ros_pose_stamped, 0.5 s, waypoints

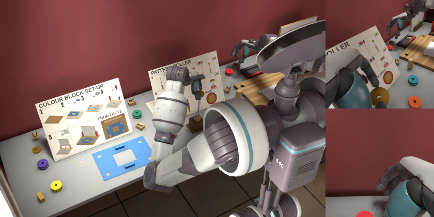R 889 -465 117, 12 41 -90, 97 -26 1, 68, tips 22 14 153, 34 102 154, 9 102 155. L 569 -27 243, -20 -36 -91, -87 49 0, 20, tips 24 -30 134, 26 -84 136, 9 -56 79. Base. Camera -611 717 1467, 65 -30 -70, -40 -92 2
right_pose: {position: {x: 0.8892, y: -0.4650, z: 0.1169}, orientation: {x: -0.772, y: -0.596, z: -0.177, w: 0.132}}
right_gripper: {position: 0.0681}
right_thumb: {thumb_x: 0.0216, thumb_y: 0.0138, thumb_z: 0.1532}
right_index: {index_x: 0.0337, index_y: 0.1021, index_z: 0.1544}
right_middle: {middle_x: 0.0088, middle_y: 0.1025, middle_z: 0.1545}
left_pose: {position: {x: 0.5686, y: -0.0275, z: 0.2431}, orientation: {x: 0.492, y: -0.845, z: 0.107, w: 0.181}}
left_gripper: {position: 0.0196}
left_thumb: {thumb_x: 0.0244, thumb_y: -0.0299, thumb_z: 0.1338}
left_index: {index_x: 0.0262, index_y: -0.0843, index_z: 0.1360}
left_middle: {middle_x: 0.0086, middle_y: -0.0556, middle_z: 0.0790}
base: {forward: 0.0000, left: 0.0000, turn_left: 0.000}

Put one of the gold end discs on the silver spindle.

right_pose: {position: {x: 0.8892, y: -0.4649, z: 0.1170}, orientation: {x: -0.772, y: -0.596, z: -0.177, w: 0.132}}
right_gripper: {position: 0.0684}
right_thumb: {thumb_x: 0.0217, thumb_y: 0.0136, thumb_z: 0.1532}
right_index: {index_x: 0.0336, index_y: 0.1020, index_z: 0.1543}
right_middle: {middle_x: 0.0088, middle_y: 0.1026, middle_z: 0.1546}
left_pose: {position: {x: 0.5689, y: -0.0276, z: 0.2305}, orientation: {x: 0.492, y: -0.845, z: 0.107, w: 0.181}}
left_gripper: {position: 0.0042}
left_thumb: {thumb_x: 0.0243, thumb_y: -0.0368, thumb_z: 0.1311}
left_index: {index_x: 0.0269, index_y: -0.0757, index_z: 0.1324}
left_middle: {middle_x: 0.0086, middle_y: -0.0548, middle_z: 0.0796}
base: {forward: 0.0000, left: 0.0001, turn_left: 0.000}
